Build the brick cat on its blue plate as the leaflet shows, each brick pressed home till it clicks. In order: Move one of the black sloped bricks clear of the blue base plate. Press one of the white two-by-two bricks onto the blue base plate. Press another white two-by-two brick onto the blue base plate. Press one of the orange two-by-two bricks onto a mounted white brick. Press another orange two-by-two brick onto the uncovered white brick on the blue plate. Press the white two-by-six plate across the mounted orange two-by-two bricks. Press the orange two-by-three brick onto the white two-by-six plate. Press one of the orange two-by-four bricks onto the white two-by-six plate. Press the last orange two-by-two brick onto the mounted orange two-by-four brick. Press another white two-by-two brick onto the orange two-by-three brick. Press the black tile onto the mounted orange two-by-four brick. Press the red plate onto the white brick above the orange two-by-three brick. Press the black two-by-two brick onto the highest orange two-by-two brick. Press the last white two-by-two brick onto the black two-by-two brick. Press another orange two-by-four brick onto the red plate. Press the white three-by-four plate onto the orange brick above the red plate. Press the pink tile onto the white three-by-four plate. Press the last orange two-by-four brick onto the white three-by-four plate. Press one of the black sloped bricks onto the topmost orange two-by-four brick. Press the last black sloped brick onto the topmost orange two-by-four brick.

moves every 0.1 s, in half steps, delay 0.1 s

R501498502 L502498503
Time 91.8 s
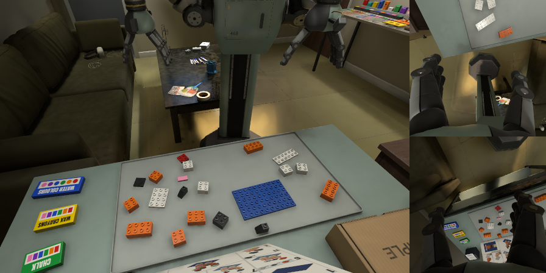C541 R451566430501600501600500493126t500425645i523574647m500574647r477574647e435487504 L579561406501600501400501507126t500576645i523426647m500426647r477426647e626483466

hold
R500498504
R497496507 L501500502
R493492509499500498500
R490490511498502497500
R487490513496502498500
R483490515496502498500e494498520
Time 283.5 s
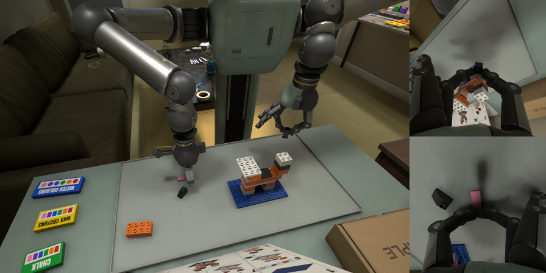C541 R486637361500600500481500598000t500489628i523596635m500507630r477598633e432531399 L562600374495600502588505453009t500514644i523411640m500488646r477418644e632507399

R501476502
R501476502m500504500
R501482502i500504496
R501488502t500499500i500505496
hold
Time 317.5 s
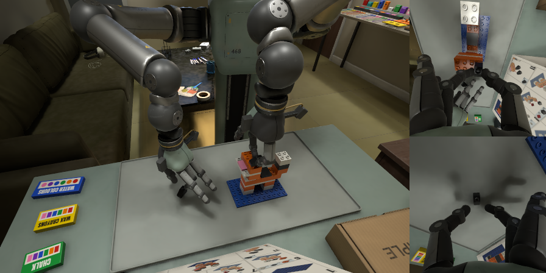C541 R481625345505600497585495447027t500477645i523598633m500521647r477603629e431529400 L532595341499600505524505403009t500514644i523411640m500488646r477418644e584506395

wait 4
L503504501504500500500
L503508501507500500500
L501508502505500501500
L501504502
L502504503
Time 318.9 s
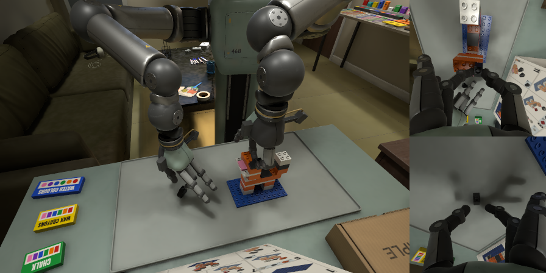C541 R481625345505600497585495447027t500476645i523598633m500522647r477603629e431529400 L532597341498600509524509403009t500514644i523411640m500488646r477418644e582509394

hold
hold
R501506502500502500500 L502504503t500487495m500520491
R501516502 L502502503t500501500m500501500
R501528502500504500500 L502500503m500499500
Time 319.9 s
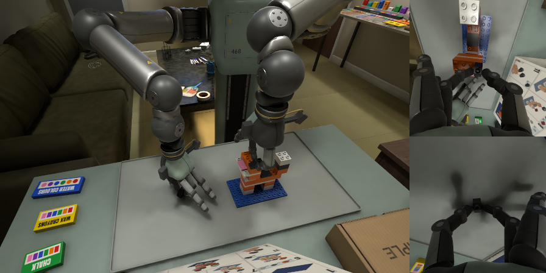C541 R481634345504600497582495443019t500481645i523598633m500518647r477603629e431534398 L532597341499600509524509403014t500517644i523411640m500485646r477418644e582509395

Rt500505500m500495500 L502470503i500491493m500493500r500488492
Rt500505500m500495500 L502472503t500503500i500492494m500496500r500487491
Rt500505498m500492497 L503482501r500488491
Rt500515493i500502498m500477489r500497502 Li500496497r500491493
Rt500523487i500499501m500465478r500494505 Li500490492r500494495
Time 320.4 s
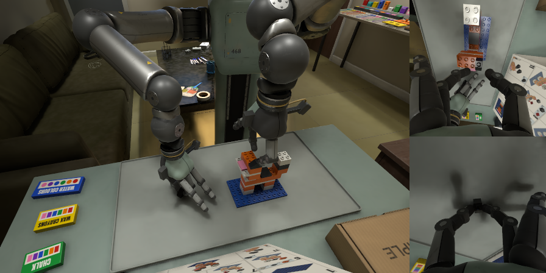C541 R481634345504600497582495443011t500485645i523598633m500514647r477603629e431534398 L532591341498600509524509403027t500523644i523406637m500479646r477402633e581506396

Rt500525486i500496503m500462476r500492507 Lr500497497
Rt500525486i500495504m500462476r500493505 Li500494494
Ri500495504r500495503
Ri500495503r500496503 Li500497497
Ri500497502r500494504
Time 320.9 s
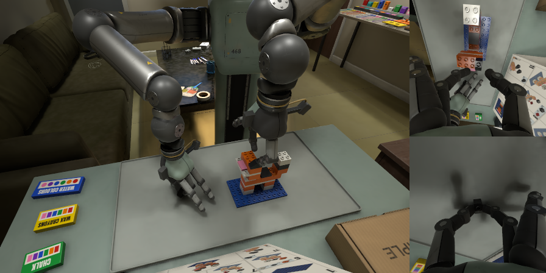C541 R481634345504600497582495443009t500487644i523592638m500513646r477591638e431534398 L532591341498600509524509403027t500523644i523401632m500479646r477398629e581506396

R504490502500502500500i500497502r500493504 L511496503500504500500i500496496
R507476503i500496503r500497502 L524494502500512500500i500496496
R522454505500508500500i500496502r500498501 L548490499500526500500
R542432508500516500500t500524487i500499500r500498501e521466492 L575484497500540500500
R560414511500524500500i500501499r500499501e536442490 L597480495500550500500
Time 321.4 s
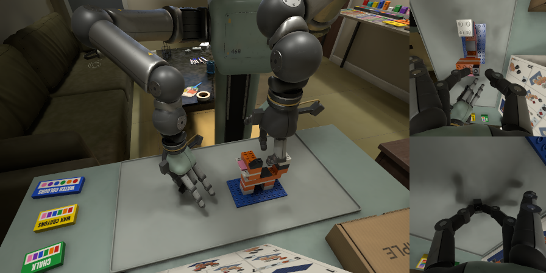C541 R484627346505600497579494439009t500487644i523586642m500513646r477586642e432532398 L539590340500600509509509401027t500523644i523401632m500479646r477398629e584504397

R574408514500530500500r500498501e550426491 L607478496500556500500e554470512
R579408515501534502500e560420492 L607478496500558500500e555484506
R581406514500534500500r500502499e568420496 L601478493499556498500e552494501
R585418514500536500500r500500499e568434496 L581484495499546498500e541500499
R594432516500540500500e578444493 L556488499500532500500e526500501
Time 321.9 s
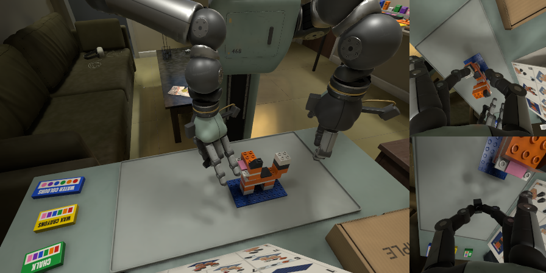C541 R504602349503600495558495419009t500487644i523584643m500513646r477585642e445512397 L567584338504600508459509409027t500523644i523401632m500479646r477398629e600496399

R599456517502542499500i500505497r500501499e580466485 L531494500500518500500e510500501
R598480516502542499500r500497501e577490477 L513496502
R581498514499536498500r500495502e564504475
R548506511499522498500
R520506506500510500500
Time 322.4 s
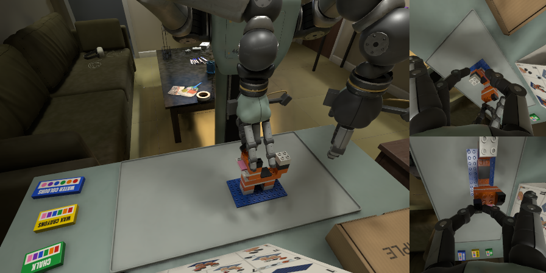C541 R529595352501600495526495404009t500487644i523588641m500513646r477580644e465504393 L573583337505600507449509414027t500523644i523401632m500479646r477398629e605495400

R507502503
R501500502499500498500
hold
hold
hold
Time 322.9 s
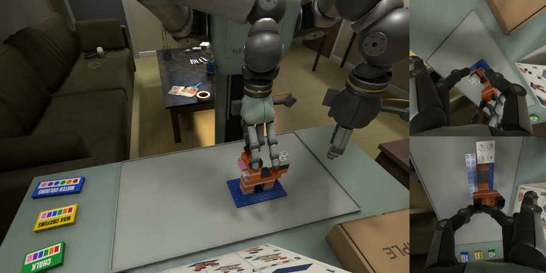C541 R530596352501600495524495403009t500487644i523588641m500513646r477579644e466505392 L573583337505600507449509414027t500523644i523401632m500479646r477398629e605495400

hold
hold
R498498501
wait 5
R499500503
hold
hold
hold
R498502504
R496506505499498498500
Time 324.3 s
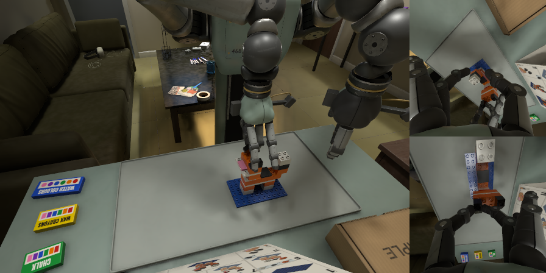C541 R530596352501600495524495403009t500487644i523588641m500513646r477579644e466505392 L573583337505600507449509414027t500523644i523401632m500479646r477398629e605495400

R496508505
R498506504
R501506502
R501508502
R501510502
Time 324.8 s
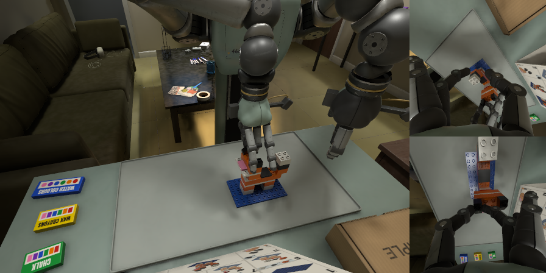C541 R529598353502600494525494403009t500487644i523588641m500513646r477579644e465506392 L573583337505600507449509414027t500523644i523401632m500479646r477398629e605495400

R501512502
R501512502500500500500
hold
hold
hold
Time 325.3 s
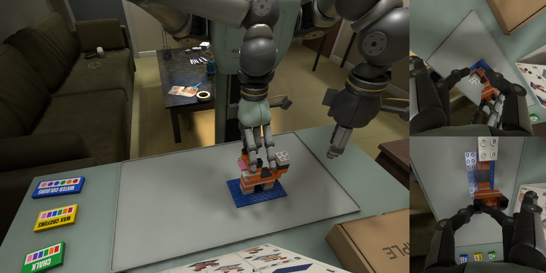C541 R529598353503600494524493403008t500487644i523588641m500513646r477579644e464507392 L573583337505600507449509414027t500523644i523401632m500479646r477398629e605495400

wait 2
R500506500
R501500502
R501494502
R501490502
hold
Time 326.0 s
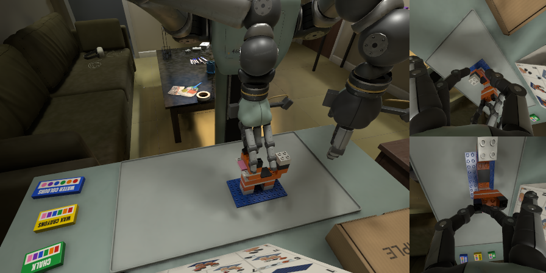C541 R529597352502600494524494403008t500487644i523588641m500513646r477579644e464507392 L573584337505600507449509414027t500523644i523401632m500479646r477398629e605496400

R500494504
hold
hold
hold
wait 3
R500502500
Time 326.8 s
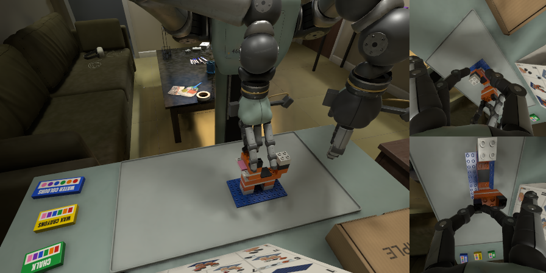C541 R529597353502600494524494403008t500487644i523588641m500513646r477579644e464506392 L573583337505600507449509414027t500523644i523401632m500479646r477398629e605495400

R499504498497500499500
R499506498
R501504502
R501506502
R501508502
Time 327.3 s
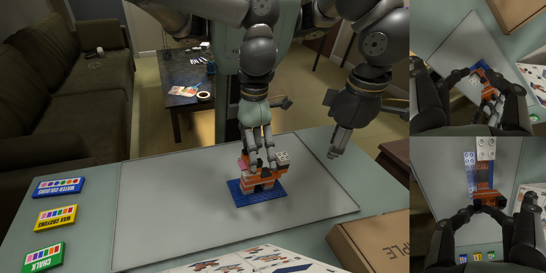C541 R529598352503600493524493403008t500487644i523588641m500513646r477579644e464507392 L573583337505600507449509414027t500523644i523401632m500479646r477398629e605495400

R501512502
R501514502
R499514503
Rt500522489m500461476r500499501
hold
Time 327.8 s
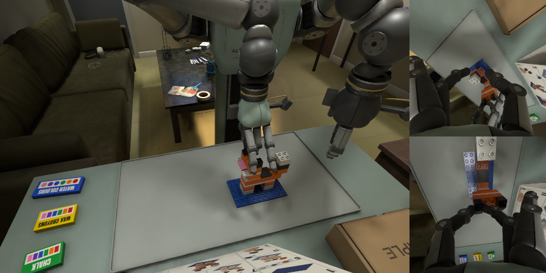C541 R529598352503600493524492403008t500488643i523588641m500514646r477578645e464507392 L573583337505600507449509414027t500523644i523401632m500479646r477398629e605495400

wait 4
R501508502
R501500502
R501496502
R499492503m500460474e505492504
R499490503 L500498504
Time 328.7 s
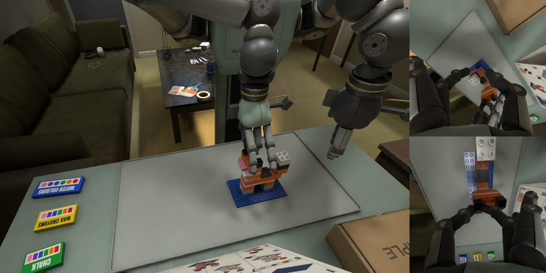C541 R529598352503600493524493403009t500487644i523588641m500514646r477578645e464507392 L573583337505600507449509414027t500523644i523401632m500479646r477398629e605496400

hold
hold
hold
hold
hold
hold
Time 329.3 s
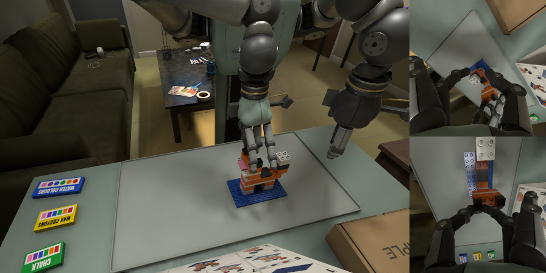C541 R529597352503600493524493403009t500487644i523588641m500514646r477578645e464506393 L573583337505600507449509414027t500523644i523401632m500479646r477398629e605495400

R500502504497500499500
R500504507493502497500
R500504504
R499506503
R501508502
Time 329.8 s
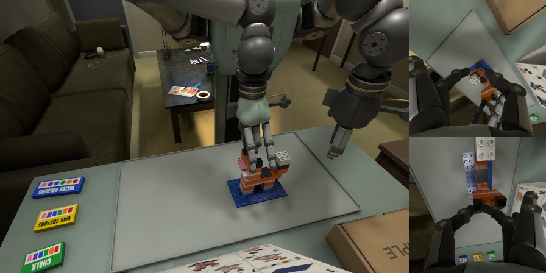C541 R529598352504599490523490403009t500487644i523588641m500514646r477578645e462506393 L573583337505600507449509414027t500523644i523401632m500479646r477398629e605495400

R501508502
R501510502
R501512502
R501510502
hold
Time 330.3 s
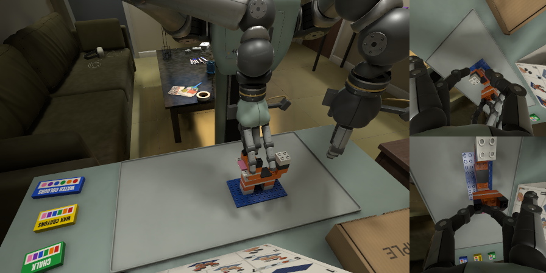C541 R529599352504599490523489403008t500487644i523588641m500513646r477578645e462507392 L573583337505600507449509414027t500523644i523401632m500479646r477398629e605496400

hold
R498506501t500512495m500478490 Lt500498500i500497497m500503500
R499502503t500501500m500499500 Lt500496500m500504500
R499500503t500499500m500501500
R499498503 Lt500496500m500504500
Rt500499500 Lt500496500m500504500
R499496503m500500499
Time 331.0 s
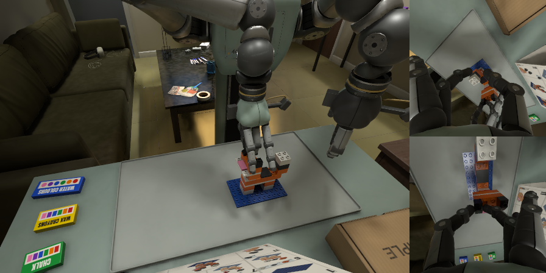C541 R529599353504599490523490403013t500485644i523588641m500516647r477578645e462507392 L573583337505600507449509414018t500519644i523401633m500483646r477398629e605496400

R499488503t500495500i500501499m500504500r500502499 Lt500495498i500497497m500508497r500501501
R501476506498498501500t500492500i500507495m500506500r500513493 Lt500500501i500496496m500500501r500499500
R500462519498490501500i500509493r500516491 Lt500499500m500502500
R497460534500478500500i500508494m500503500r500515491 Lt500491497i500498498m500513495r500503503
R496474556500462500500i500510492r500512491e476480522 Lt500500501i500496496m500499501r500501500
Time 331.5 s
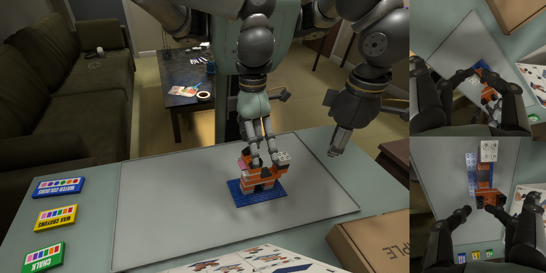C541 R529594354504599490527489404024t500479644i523591638m500521647r477587641e461505394 L573583337505600507449509414012t500516644i523402633m500487646r477397629e605495400

R495498578501448502500i500510492r500510492e470486520 L498500504500502500500t500501501i500498498
R493524586501442502500m500499500e468502510 L483502506500510500500i500495495m500492503
R493548581500444500500i500504496e471520499 L464506510498520501500r500498499
R495570569500452500500i500502498r500502498e483530487 L436512518497534502500r500500501
R496584559501460502500e497538479 L411518523495548503500r500500501
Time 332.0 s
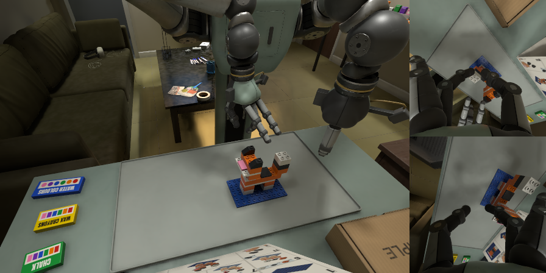C541 R527599375508599492570489429026t500477644i523601630m500521646r477601630e453503398 L567585339505600506440508420012t500515645i523403634m500486647r477397628e603495400

R498584548503468501500e503542475 L396520525496556505500
R498576539502476499500e504542476 L391520528497558507500
R498552524500486500500 L395522528497556507500r500499499
R499530514500492500500 L403522525497552507500
R501514506 L430516519499538505500
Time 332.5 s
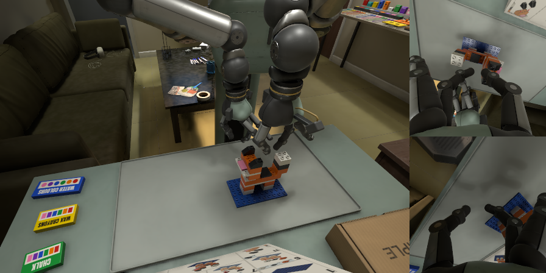C541 R527617385509599495584490447026t500477644i523602629m500521646r477602629e454512393 L541590345503600501410503457012t500516645i523402633m500486647r477398630e590496401

L456512512498524504500
L481506507499512503500
hold
L504498502
hold
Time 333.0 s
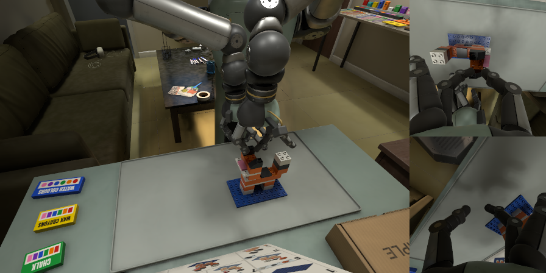C541 R527619386510599496585490448026t500477644i523602629m500521646r477602629e454514392 L530593347500600500403500477012t500516645i523402633m500486647r477398630e584498401

hold
hold
hold
L504498502
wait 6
L503502501t500497500m500503500r500499499
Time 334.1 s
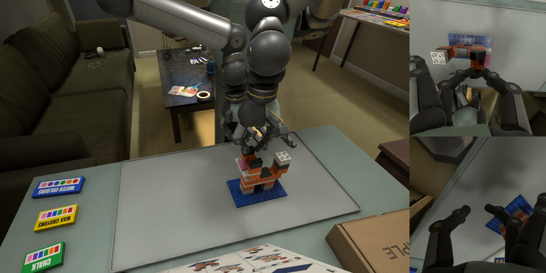C541 R527619386510599496585490448026t500477644i523602629m500521646r477602629e454514392 L530593347500600500403500476012t500516645i523402633m500486647r477398630e584498401

L503506501t500495500m500505500
L504508502498500501500
L504508502t500495500m500505500
L504512502t500495500m500505500
L504516502t500495500m500505500
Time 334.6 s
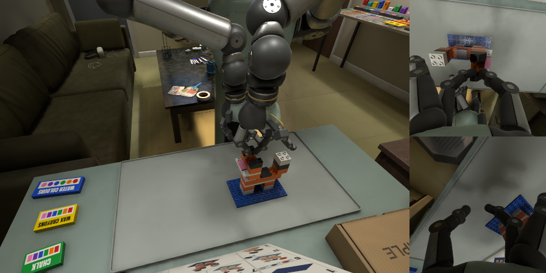C541 R527619386510599496585490448026t500477644i523602629m500521646r477602629e454514392 L530595347500600500403500476002t500511645i523402633m500491647r477399631e585498400

L503514501t500499500m500502499
L503510501t500498499i500497497m500504498r500501500
L502510503t500497499i500498498m500505498r500501501
L502510503i500498499r500501501
L505514504
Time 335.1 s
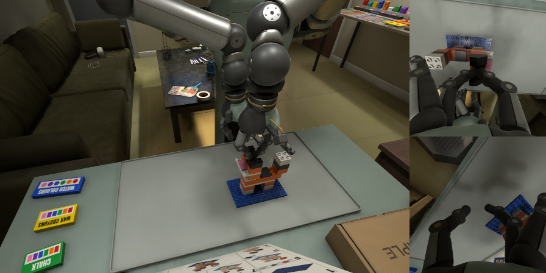C541 R527619386510599496585490448026t500477644i523602629m500521646r477602629e454514392 L530598347499600499403499476000t500508644i523404634m500494646r477402633e585500399

L505518504i500498498
Lr500501500
L506518506i500502501
Li500503502
Lr500503502
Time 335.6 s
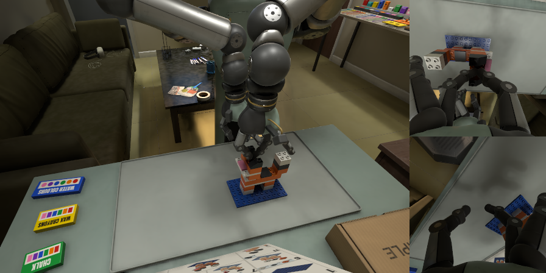C541 R527619386510599496585490448026t500477644i523602629m500521646r477602629e454514392 L530598347499600499403498476000t500507644i523403634m500494647r477403633e586500399

hold
L506512506r500502502
R498494501t500498500m500503500 L505504504
R483476503t500494500m500506500 L505498504
R462450507t500491500m500509500 L505492504
R433414510t500489500m500511500 L507484508
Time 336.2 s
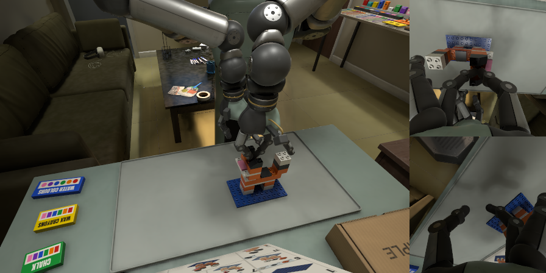C541 R525617386510599496585490448030t500475644i523602629m500523647r477602629e451513393 L530598347499600500403499477000t500508645i523405635m500494647r477405635e585500399

R417386510t500488500m500512500e405454590 L508476514t500498499m500503498
R427378514t500487500m500512500e421454594 L520472530t500511502i500499499m500491502r500499499
R449384517t500487500m500512500e449462578 L538470547t500530504i500495497m500467503r500495496
R481396516t500487500m500512500e479464555 L558478565t500544501i500493495m500451500r500493494
R507412515t500487500m500512500 L570488577t500544498i500494495m500457498
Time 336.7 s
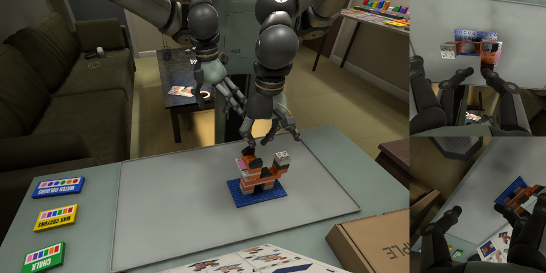C541 R506586389511599495585488449065t500458645i523602629m500541647r477602629e430502415 L536592355500600499403500476027t500522648i523402633m500477650r477402633e592494402

R516436511t500487500m500512500 L574492584
R514462508t500488500m500512500e514472512 L570492586
R508482505t500491500e511480510 L569492587i500497497
L567490588
L566492582i500496496
